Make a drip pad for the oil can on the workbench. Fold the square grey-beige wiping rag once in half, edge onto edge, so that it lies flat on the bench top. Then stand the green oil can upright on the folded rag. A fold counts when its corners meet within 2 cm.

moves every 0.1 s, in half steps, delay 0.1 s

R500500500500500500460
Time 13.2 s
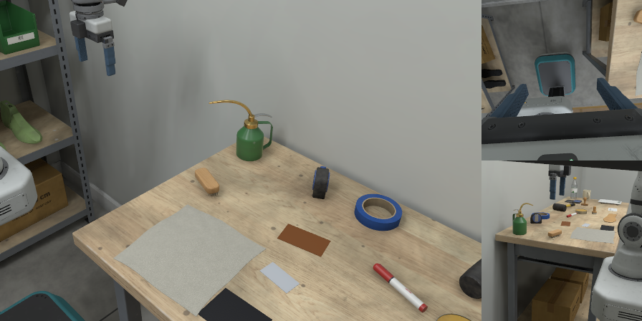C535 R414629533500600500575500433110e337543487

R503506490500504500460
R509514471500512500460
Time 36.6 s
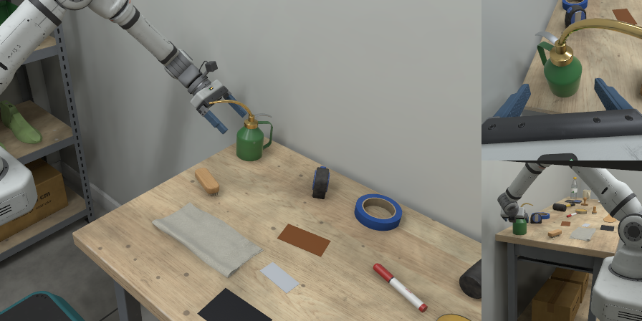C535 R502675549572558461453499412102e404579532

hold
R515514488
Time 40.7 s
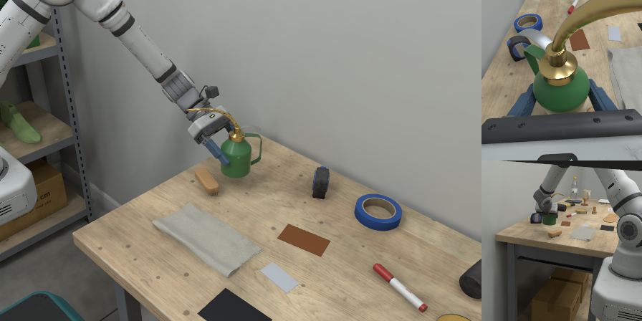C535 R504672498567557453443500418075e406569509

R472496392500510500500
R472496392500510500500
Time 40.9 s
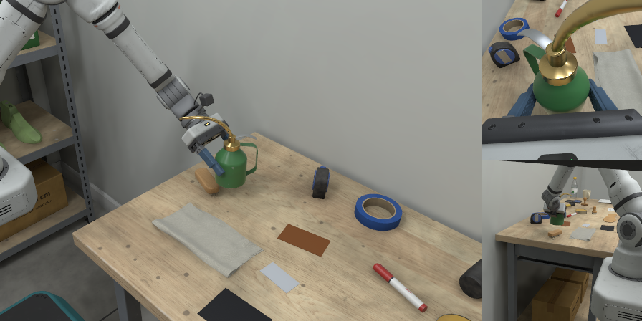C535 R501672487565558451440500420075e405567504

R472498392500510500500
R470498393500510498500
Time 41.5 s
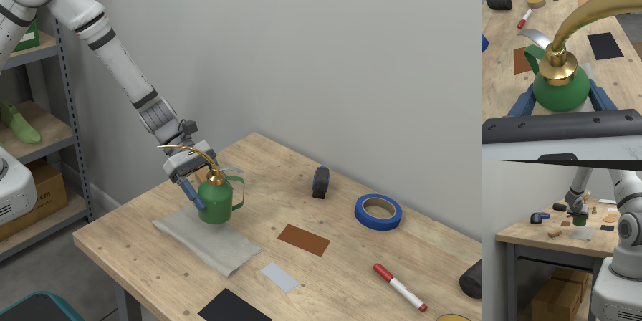C535 R493674454560558445433500426075e403565487

R491532473500502500500
R497520490
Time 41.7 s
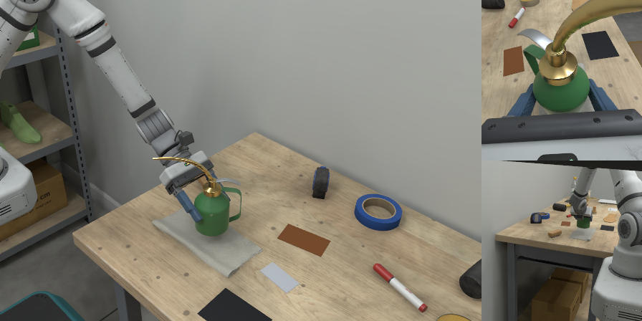C535 R492678451560558445432500427075e405566486

hold
R498498500
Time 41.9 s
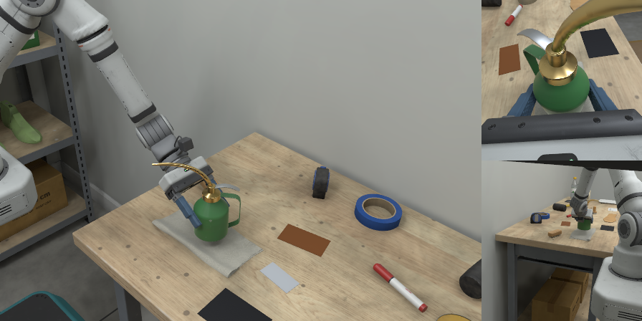C535 R492679451560558444432500427075e406567485

R498498500
hold
hold
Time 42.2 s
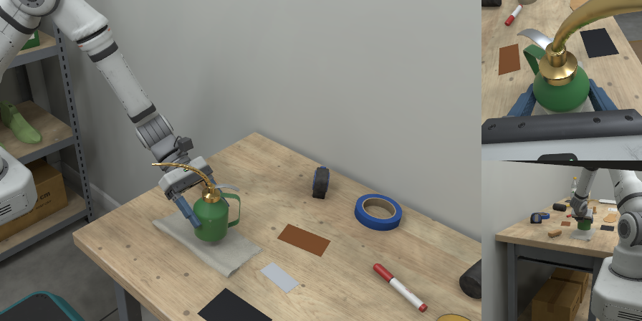C535 R492679451560558444432500427075e406567485

R500510500
R500522500
R500528500
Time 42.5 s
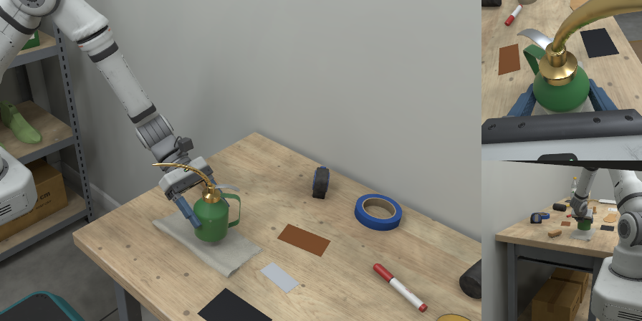C535 R492680451560558444432500427075e407567485

R498524500
R498518502
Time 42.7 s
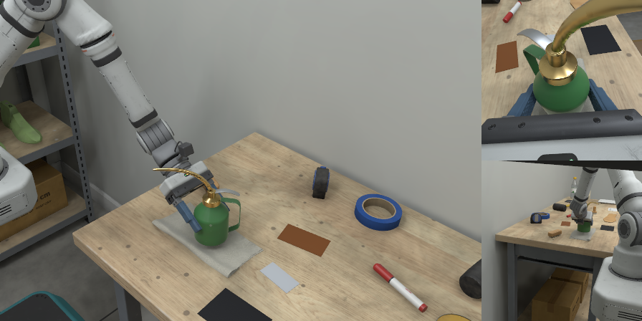C535 R492684451560558444432500427075e410570485

R498510502
R500504500
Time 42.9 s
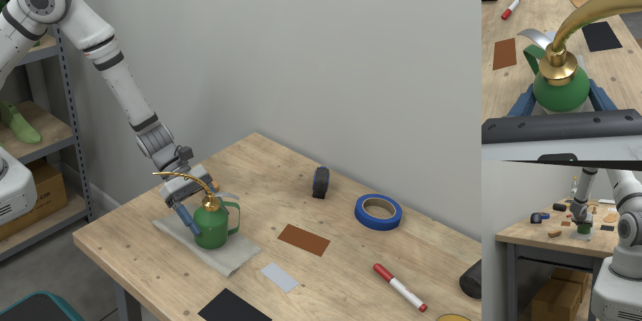C535 R492685451560558444432500427075e410571485

hold
hold
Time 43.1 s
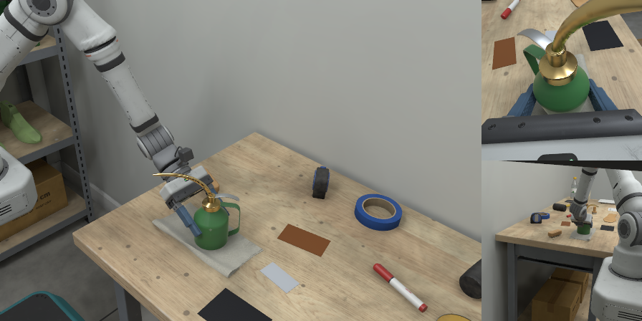C535 R492686451560558444432500427075e411571485

R500502500500500500527
hold
hold
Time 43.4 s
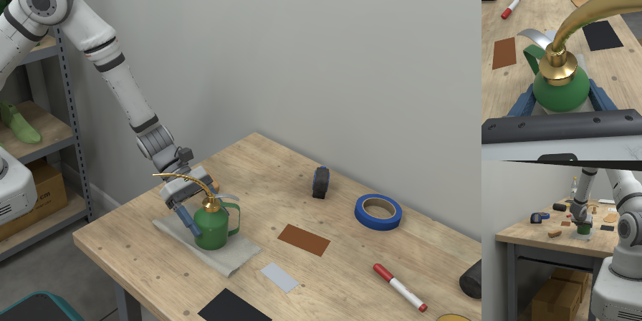C535 R492686451560557444432500427075e411571485

hold
hold
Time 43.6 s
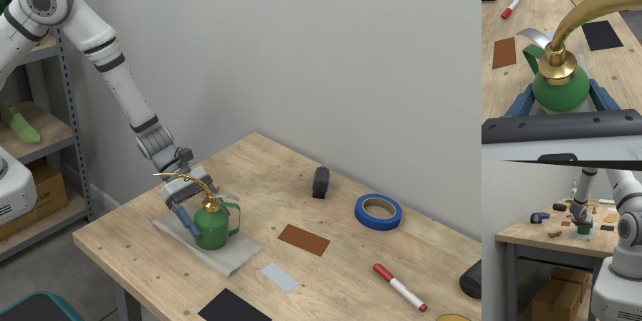C535 R492686451560558444432500427090e411571485

hold
hold
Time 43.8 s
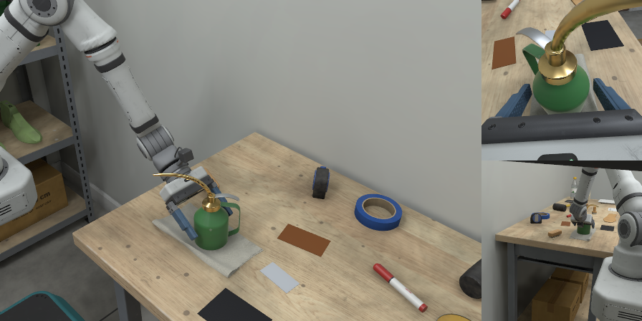C535 R492686451560558444432500427102e411571485

hold
R494494505
R485486512
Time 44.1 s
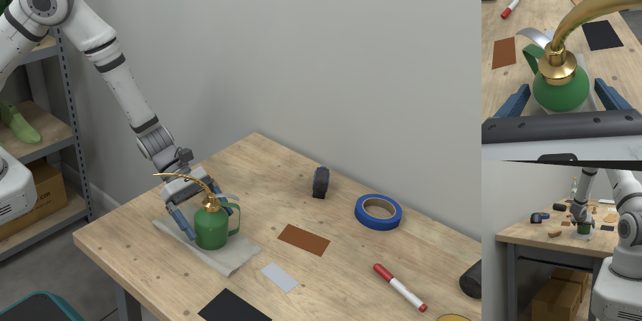C535 R492686451560558444432500427102e410571485

R474476523
R464464534
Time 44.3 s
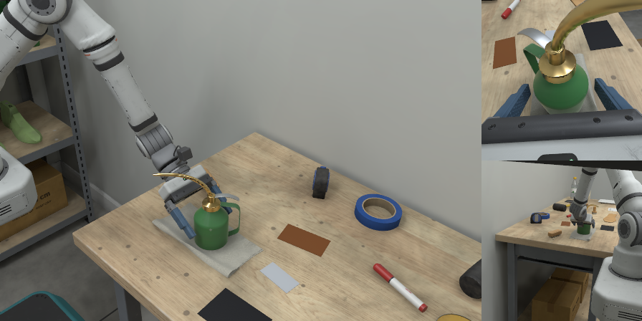C535 R490685452560558444432500427102e410570486

R455456543
R447448550
